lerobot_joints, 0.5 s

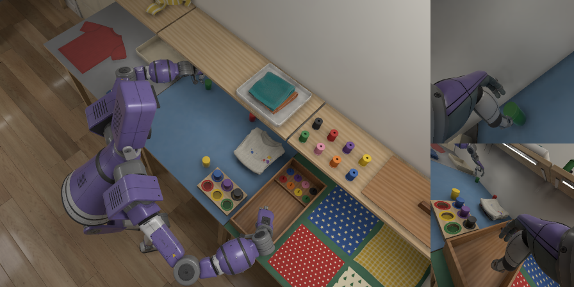R joints 74 70 -33 82 109 -70 -55, 530 -373 901, 8 11 -99, 57 81 14, 52, tips 15 13 125, 24 80 125, 6 81 125, -10 41 66. L joints 58 66 -30 86 40 -47 41, 588 491 810, 18 7 -98, -92 -34 -19, 53, tips 15 -13 125, 24 -80 125, 7 -81 125, -10 -41 66. Torso joints 359. Base. Camera 200 -678 2353, 17 44 -88, 94 -34 1
{"right_j1.pos": 73.7, "right_j2.pos": 69.5, "right_j3.pos": -33.4, "right_j4.pos": 82.3, "right_j5.pos": 109.3, "right_j6.pos": -70.4, "right_j7.pos": -55.2, "right_grip.pos": 54, "right_thumb_x.pos": 15.3, "right_thumb_y.pos": 13.0, "right_thumb_z.pos": 124.5, "right_index_x.pos": 23.9, "right_index_y.pos": 80.0, "right_index_z.pos": 125.3, "right_middle_x.pos": 6.4, "right_middle_y.pos": 80.5, "right_middle_z.pos": 125.5, "right_ring_x.pos": -10.0, "right_ring_y.pos": 40.8, "right_ring_z.pos": 65.8, "left_j1.pos": 58.1, "left_j2.pos": 65.8, "left_j3.pos": -30.3, "left_j4.pos": 86.0, "left_j5.pos": 39.6, "left_j6.pos": -46.8, "left_j7.pos": 40.7, "left_grip.pos": 55, "left_thumb_x.pos": 14.9, "left_thumb_y.pos": -12.9, "left_thumb_z.pos": 124.6, "left_index_x.pos": 23.5, "left_index_y.pos": -80.4, "left_index_z.pos": 125.0, "left_middle_x.pos": 6.6, "left_middle_y.pos": -80.9, "left_middle_z.pos": 125.5, "left_ring_x.pos": -10.0, "left_ring_y.pos": -40.6, "left_ring_z.pos": 65.8, "t1.pos": 359.1, "forward.pos": 0.0, "left.pos": 0.0, "turn_left.pos": 0.0}

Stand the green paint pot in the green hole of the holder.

{"right_j1.pos": 73.7, "right_j2.pos": 69.5, "right_j3.pos": -33.5, "right_j4.pos": 82.3, "right_j5.pos": 109.3, "right_j6.pos": -70.4, "right_j7.pos": -55.3, "right_grip.pos": 54, "right_thumb_x.pos": 15.1, "right_thumb_y.pos": 13.1, "right_thumb_z.pos": 124.5, "right_index_x.pos": 23.9, "right_index_y.pos": 80.2, "right_index_z.pos": 125.3, "right_middle_x.pos": 6.4, "right_middle_y.pos": 80.6, "right_middle_z.pos": 125.5, "right_ring_x.pos": -10.0, "right_ring_y.pos": 40.8, "right_ring_z.pos": 65.9, "left_j1.pos": 57.4, "left_j2.pos": 63.6, "left_j3.pos": -32.9, "left_j4.pos": 82.3, "left_j5.pos": 37.0, "left_j6.pos": -42.7, "left_j7.pos": 41.9, "left_grip.pos": 55, "left_thumb_x.pos": 15.0, "left_thumb_y.pos": -12.7, "left_thumb_z.pos": 124.2, "left_index_x.pos": 24.0, "left_index_y.pos": -80.6, "left_index_z.pos": 125.0, "left_middle_x.pos": 6.5, "left_middle_y.pos": -81.2, "left_middle_z.pos": 125.2, "left_ring_x.pos": -10.0, "left_ring_y.pos": -40.7, "left_ring_z.pos": 65.4, "t1.pos": 359.4, "forward.pos": 0.0, "left.pos": -0.1, "turn_left.pos": 0.0}
